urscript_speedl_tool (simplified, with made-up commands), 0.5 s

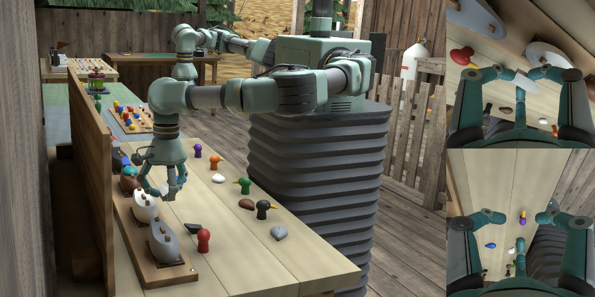R -132 323 1683, 1 100 -1, 100 -1 5, 54, tips 0 -34 135, 30 17 136, -30 18 137. L -119 421 1013, 0 100 0, -99 0 13, 25, tips 0 22 132, 17 -9 132, -17 -10 133. Base. Camera 507, 1 28 96, 100 -4 0

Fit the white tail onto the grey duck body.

right: speedl(in_tool([0.000, 0.000, 0.000, 0.00, 0.00, 0.00]), a=5)
right: rq_move(158)
right: set_thumb([0.000, 0.000, 0.000])
right: set_index([0.000, 0.000, 0.000])
right: set_middle([0.000, 0.000, 0.000])
left: speedl(in_tool([0.107, -0.002, 0.001, -0.01, -0.01, 0.09]), a=5)
left: rq_move(216)
left: set_thumb([0.000, 0.000, 0.000])
left: set_index([0.000, 0.000, 0.000])
left: set_middle([0.000, 0.000, 0.000])
set_base([0.000, 0.000, 0.000])
